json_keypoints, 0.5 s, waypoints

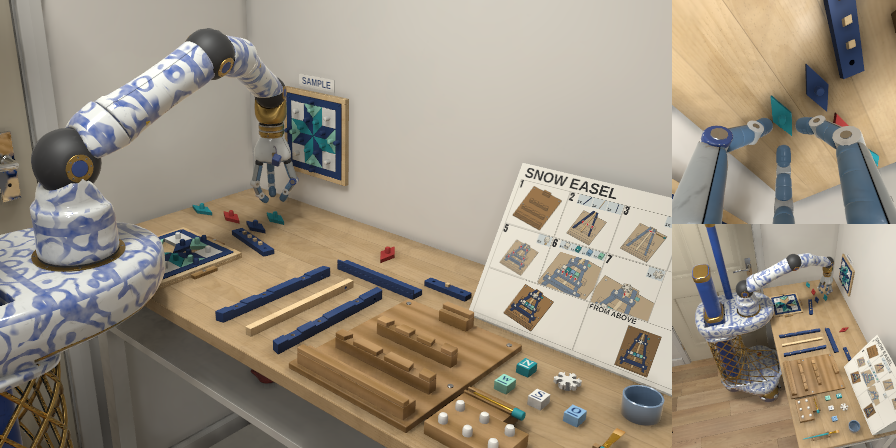R 634 126 69, 0 0 -100, -42 91 0, 32, tips 0 -24 146, 21 12 147, -21 12 146. Base. Camera -521 -1190 696, 67 64 -37, 69 -72 0
{"arm": {"points": [633.5, 126.1, 189.1, 644.5, 102.9, 69.1, 622.7, 150.0, 69.2], "thumb": [0.0, -23.6, 146.2], "index": [21.1, 11.8, 146.5], "middle": [-21.1, 11.6, 146.3]}, "base": [0.0, 0.0, 0.000]}

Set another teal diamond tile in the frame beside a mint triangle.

{"arm": {"points": [640.2, 127.5, 177.1, 652.4, 104.1, 57.1, 629.0, 151.3, 57.1], "index": [21.5, 11.9, 146.5], "middle": [-21.2, 11.6, 146.3]}, "base": [0.1, 0.1, 0.000]}
